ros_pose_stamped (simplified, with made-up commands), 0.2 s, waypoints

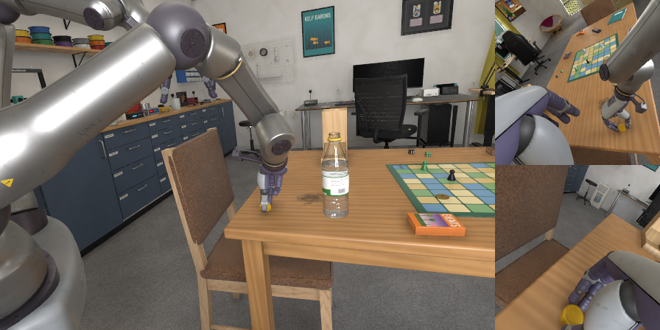R 593 -120 769, -11 13 -99, 73 68 1, 27, tips 16 28 137, 24 72 138, 6 71 138, -11 30 88. L 463 -10 1083, 0 0 -100, -93 36 0, 106, tips 17 12 136, 28 -115 137, 6 -116 138, -18 -116 134. Camera 123 -700 1099, 57 78 -28, 79 -61 -10
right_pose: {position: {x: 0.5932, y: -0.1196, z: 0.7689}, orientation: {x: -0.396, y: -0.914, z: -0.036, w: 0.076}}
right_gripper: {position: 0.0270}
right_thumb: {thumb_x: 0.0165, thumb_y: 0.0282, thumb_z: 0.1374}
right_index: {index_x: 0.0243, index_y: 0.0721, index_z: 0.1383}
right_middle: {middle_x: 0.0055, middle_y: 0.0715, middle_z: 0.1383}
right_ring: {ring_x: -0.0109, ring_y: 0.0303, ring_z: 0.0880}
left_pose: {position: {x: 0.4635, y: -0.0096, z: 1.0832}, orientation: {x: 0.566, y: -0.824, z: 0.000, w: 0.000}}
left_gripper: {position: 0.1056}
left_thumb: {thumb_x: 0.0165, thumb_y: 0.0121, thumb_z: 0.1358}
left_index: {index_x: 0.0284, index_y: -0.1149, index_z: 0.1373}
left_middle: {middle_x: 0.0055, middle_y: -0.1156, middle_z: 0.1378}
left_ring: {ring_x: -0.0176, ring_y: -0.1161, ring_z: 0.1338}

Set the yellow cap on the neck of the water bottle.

right_pose: {position: {x: 0.5920, y: -0.1199, z: 0.7669}, orientation: {x: -0.396, y: -0.914, z: -0.034, w: 0.078}}
right_gripper: {position: 0.0105}
right_thumb: {thumb_x: 0.0174, thumb_y: 0.0392, thumb_z: 0.1344}
right_index: {index_x: 0.0243, index_y: 0.0661, index_z: 0.1363}
right_middle: {middle_x: 0.0055, middle_y: 0.0685, middle_z: 0.1363}
right_ring: {ring_x: -0.0109, ring_y: 0.0283, ring_z: 0.0830}
left_pose: {position: {x: 0.4636, y: -0.0096, z: 1.0832}, orientation: {x: 0.566, y: -0.824, z: 0.000, w: 0.000}}
